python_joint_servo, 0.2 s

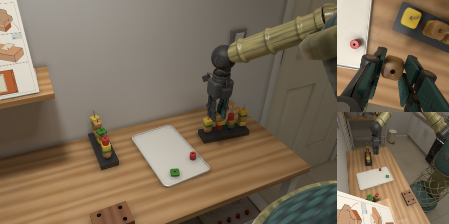R joints 136 42 24 100 -58 -59 37, 752 -382 180, 0 1 -100, -14 -99 -1, 30. Torso joints 681. Base. Camera 30 260 814, 72 -42 -55, -50 -86 1
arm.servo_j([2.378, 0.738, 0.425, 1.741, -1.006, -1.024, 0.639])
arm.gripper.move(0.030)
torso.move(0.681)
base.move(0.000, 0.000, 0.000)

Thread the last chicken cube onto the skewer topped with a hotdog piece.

arm.servo_j([2.388, 0.760, 0.420, 1.652, -0.988, -1.089, 0.582])
arm.gripper.move(0.028)
torso.move(0.680)
